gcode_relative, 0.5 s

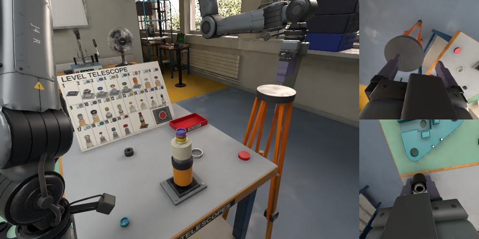R 378 -585 867, 0 0 -100, -97 24 0, 36. L 487 184 1078, 0 0 -100, 0 -100 0, 94. Base. Camera 654 -563 1272, -61 63 -48, 74 68 -4

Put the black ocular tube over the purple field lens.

T1 G91 G1 X1.0 Y15.2 Z19.3 A0.0 B0.0 C2.0 S28.1
